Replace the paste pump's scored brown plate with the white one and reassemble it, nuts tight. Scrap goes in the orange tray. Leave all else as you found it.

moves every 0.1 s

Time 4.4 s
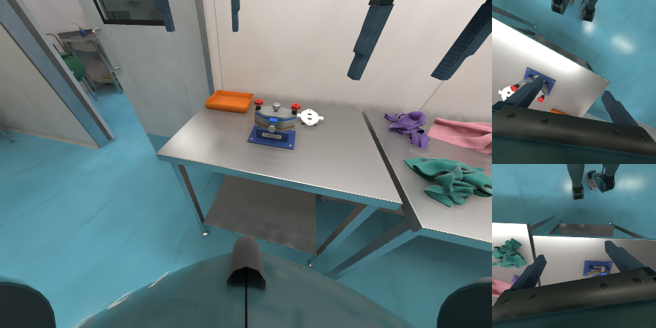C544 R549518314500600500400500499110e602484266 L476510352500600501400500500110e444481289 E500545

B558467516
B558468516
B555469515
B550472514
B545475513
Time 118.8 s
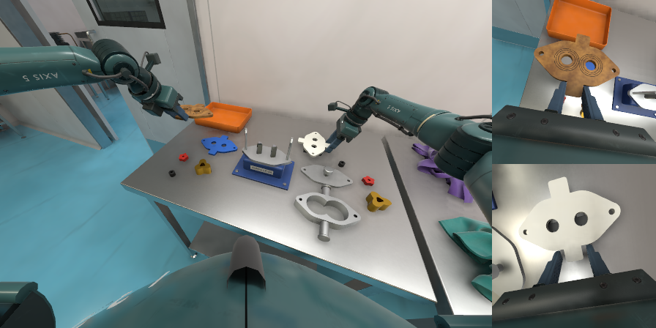C544 R579604385472595511534499594046e594544304 L445567373520582553593500464029e385516286 E500545

R500500500500501500460
R500500500500501500460
R500500500500500500460
R500499500500500500467
hold
hold
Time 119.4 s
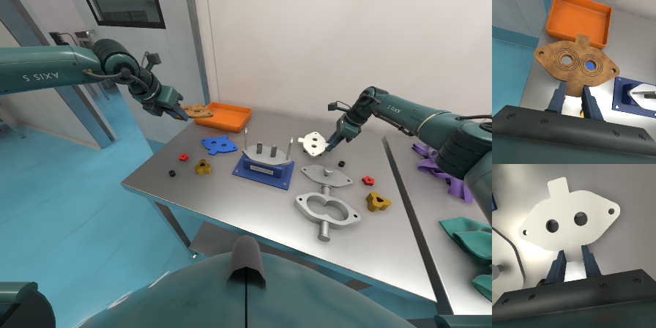C544 R579604385473596511535499594030e594544304 L445567373520582553593500464029e385516286 E500545

R500498500
R500492500
R500485500
R500480500
R500478500
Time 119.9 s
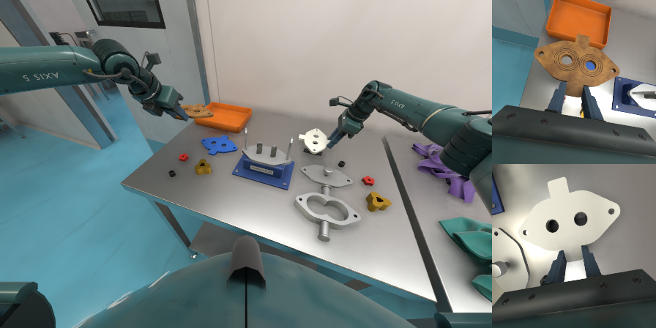C544 R579598385473596511535499594030e594541304 L445567373520582553593500464029e385516286 E500545

R500485500
R500494500500500501500
hold
R500500500
R499499499
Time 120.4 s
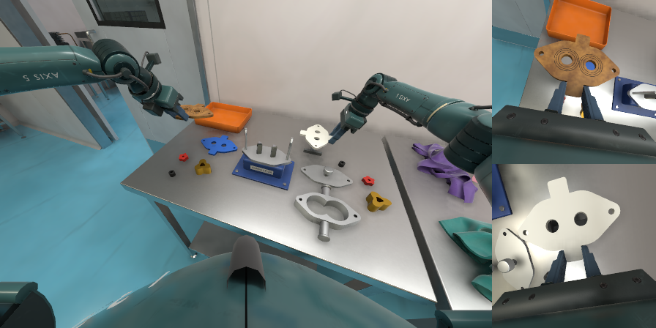C544 R579594385472595511535499594030e595540304 L445567373520582553593500464029e385516286 E500545

R497495498499505499500
R494489497499510499500
R489480495499514499500
R485474493498516498500
R482469492498516498500
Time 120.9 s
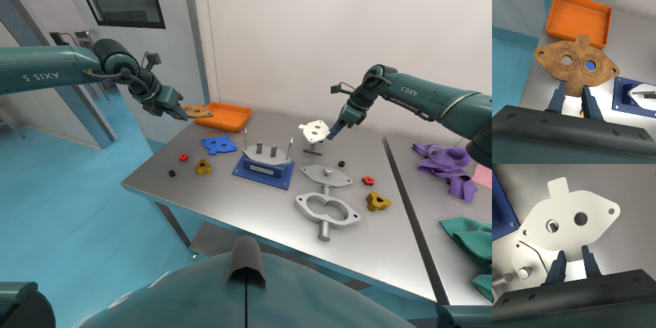C544 R575589383476596513550500587030e599535301 L445567373520582553593500464029e385516286 E500545

R480467491498517499500
R480466490498517499500
R479468490499517499500
R476470489499518499500e499479496
R474474487499518499500 Le501496499
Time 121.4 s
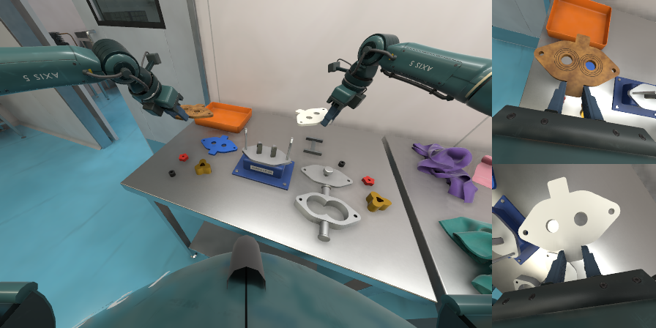C544 R563570377485597517576501565030e600524299 L445567373520582553593500464029e385516286 E500545

R469481485500517500500
R466489484500517500500
R465495483500517500500
R464496483500517500500
R464497483501518500500
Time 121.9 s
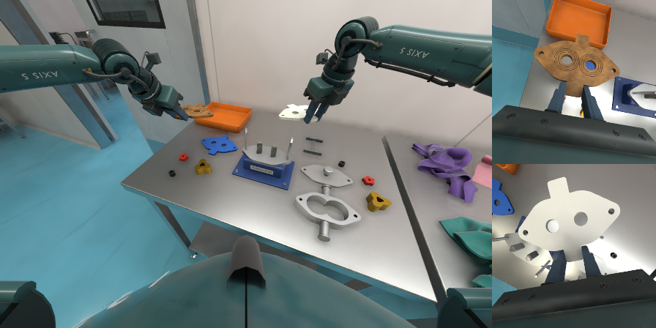C544 R546565368492598520593500537030e597518299 L445567373520582553593500464029e385514286 E500545

R464497483501518500500
R465498482501517500500
R464498482501517500500
R464498482501517500500e478486507
R465498483502517500500
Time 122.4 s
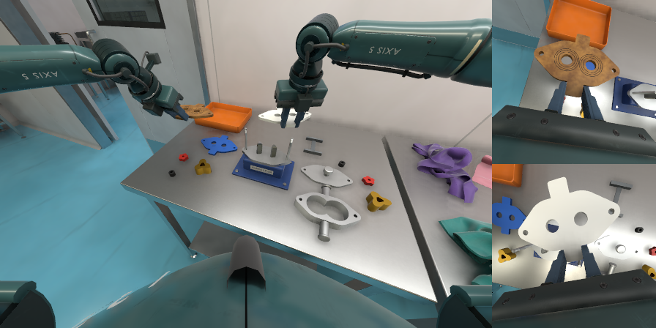C544 R527564358500597524600499505030e588512302 L445567373520582553593500464029e385514286 E500545

R468500485503517501500
R473502487503518501500
R482504491503517501500
R490506494503517501500
R496505498502513501500
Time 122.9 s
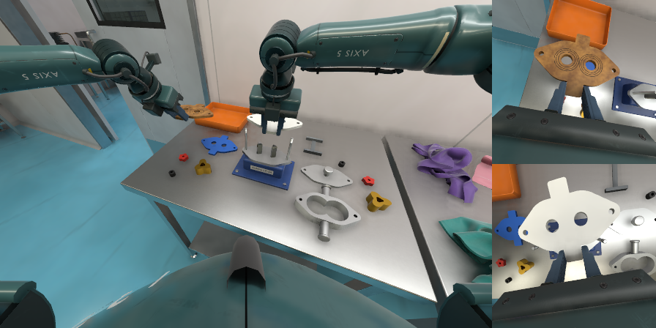C544 R515566352507596528596500473030e578508305 L445567373520582553593500464029e385515286 E500545

R499503499502509500500
R500501500501505500500
hold
R500499500
hold
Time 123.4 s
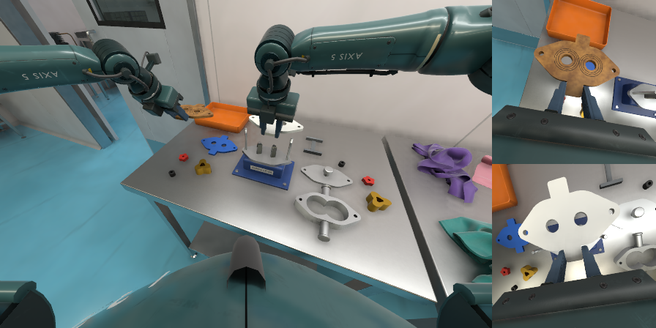C544 R514567352509595528594501465030e577508305 L445567373520582553593500464029e385515286 E500545

R499499498
R494500492
R489502484500500499500
R487502481
R488502482
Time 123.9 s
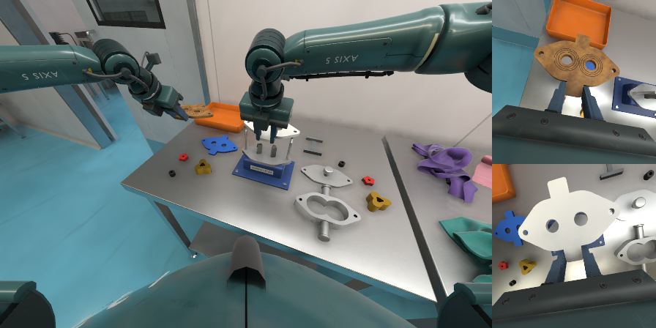C544 R510567346510595528594500465030e575507305 L445567373520582553593500464029e385515286 E500545

R493503490
R497505496
R500506500
R500506500
hold
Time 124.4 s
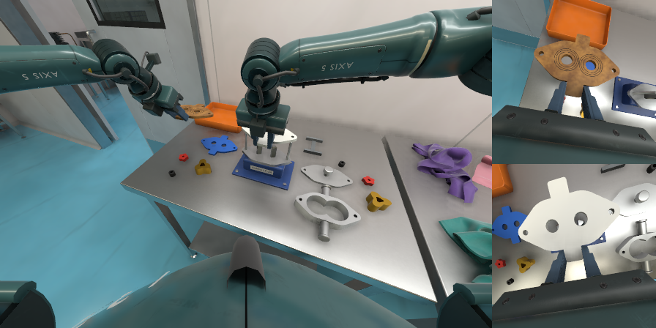C544 R509570344510595528594500465030e574508306 L445567373520582553593500464029e385515286 E500545

hold
R500500500
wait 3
R500504500
R500508500
R500509499
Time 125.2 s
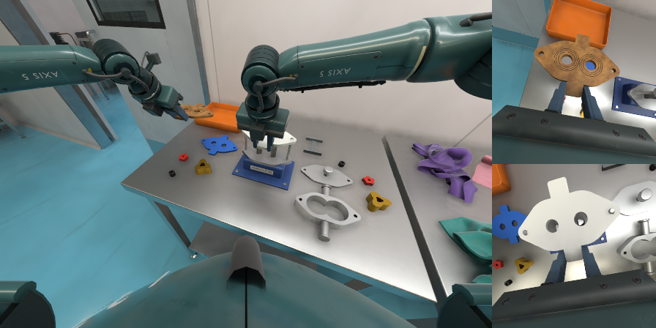C544 R509573344510595528594500465030e574509306 L445567373520582553593500464029e385515286 E500545

R500506499501500500500
R500503500
hold
hold
R500500501
R500499501e502497498
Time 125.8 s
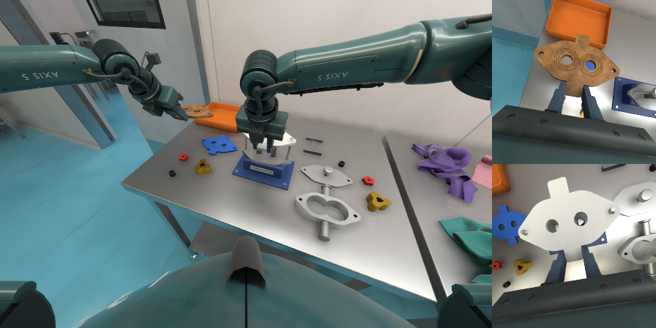C544 R509574344511595529594500465030e573509307 L445567373520582553593500464029e385515286 E500545

R499499501
R498499500
R498500498
R500500497
R501500497
